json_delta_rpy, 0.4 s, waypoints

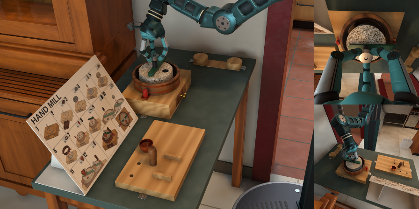R 558 -242 991, -1 0 -100, -77 -64 1, 27, tips 0 -23 152, 18 10 152, -20 11 152. Base. Camera 504 1232 1785, 3 -82 -57, -100 0 -6

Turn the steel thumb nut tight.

{"arm": {"position": {"x": 0.5, "y": 0.9, "z": 0.6}, "rotation": {"roll": -0.3, "pitch": -0.1, "yaw": -52.2}, "grip": 0.09, "thumb": {"thumb_x": 0.0, "thumb_y": -0.7, "thumb_z": -0.3}, "index": {"index_x": 0.9, "index_y": -0.1, "index_z": -0.2}, "middle": {"middle_x": -1.0, "middle_y": 0.0, "middle_z": -0.1}}}
